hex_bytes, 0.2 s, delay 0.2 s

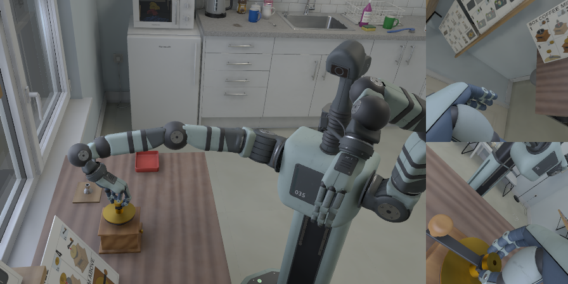R -249 856 949, 1 100 0, 99 -1 -11, 22, tips 12 23 104, 20 57 105, 4 59 105, -8 37 46. L 263 518 592, 0 100 0, 57 0 82, 81, tips 13 10 103, 18 -89 104, 3 -89 105, -11 -90 102. Base. Camera 1023, 4 54 84, 100 -7 0

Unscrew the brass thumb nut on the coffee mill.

80480780380380EC7D9E87FB7C97FF80183E8007FE83B80B8007F3814800800800800800800000800800800800800800800800800800800800800800800
